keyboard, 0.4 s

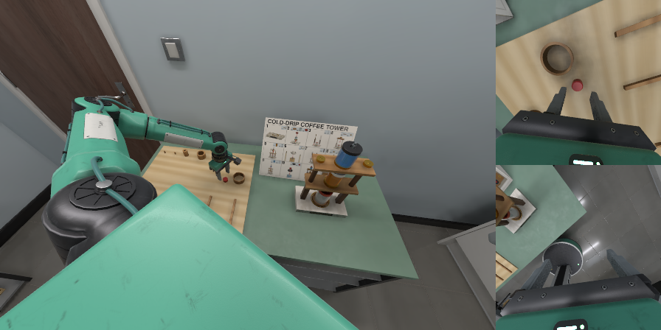R 513 329 68, 0 100 0, 78 0 -62, 110. L -122 674 522, 0 100 0, -62 0 -79, 48. Base. Head 38 49. Camera 1477, 0 76 65, 100 0 0

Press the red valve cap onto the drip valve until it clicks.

L> d2 f4
